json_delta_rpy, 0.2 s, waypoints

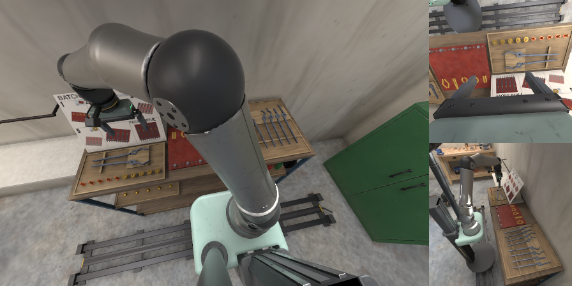R 373 382 266, 0 0 -100, 0 100 0, 110. Base. Camera 0 134 685, 52 -10 -85, -19 -98 0

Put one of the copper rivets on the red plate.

{"arm": {"position": {"x": -0.2, "y": 2.3, "z": -1.0}, "rotation": {"roll": -0.2, "pitch": 0.0, "yaw": 0.0}}, "base": {"forward": 0.0, "left": 38.7, "turn_left": 0.0}}
